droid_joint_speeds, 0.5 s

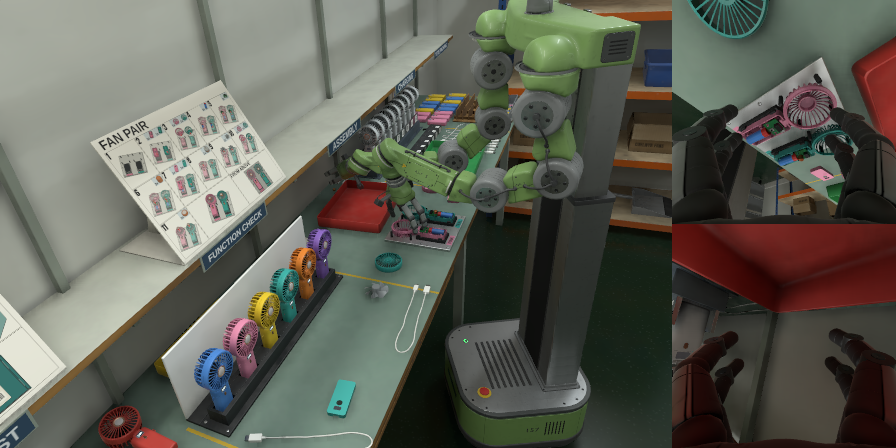R joints 9 -5 37 63 100 82 123, 563 -471 88, 28 -83 -48, 88 42 -21, 102, tips 18 -59 147, 18 59 147, -18 58 147, -18 -58 147. L joints -32 -19 71 56 79 -153 -141, 368 -53 92, -22 -14 -97, 46 -89 2, 103, tips 18 59 147, 18 -60 147, -18 -59 147, -18 60 147. Torso joints 717. Base. Camera 555 1301 913, 3 -86 -51, -99 3 -10

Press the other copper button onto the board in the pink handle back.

[0.41, -0.15, 0.08, 0.13, 1.10, -0.76, -0.59, 0.44, 0.000, 0.021, 0.000, 0.000, -0.032, -0.018, 0.000, -0.032, -0.018, 0.000, 0.033, -0.018, 0.69, 0.01, -0.03, -0.02, -0.04, 0.03, -0.05, 0.42, 0.000, -0.021, 0.000, 0.000, 0.032, 0.000, 0.000, 0.033, 0.000, 0.000, -0.034, 0.000, 0.000, 0.000, 0.000, 0.000]
